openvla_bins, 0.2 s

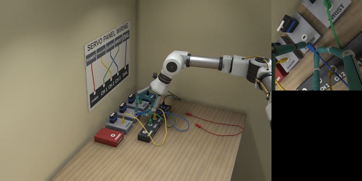R 37 108 1511, -42 76 49, 88 47 3, 21, tips 0 -36 200, 6 3 200, -6 3 200. Base. Camera 1587, 1 -89 -46

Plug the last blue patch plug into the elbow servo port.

128 128 128 128 128 128 29 128 128 128 128 128 128 128 128 128 128 128 128
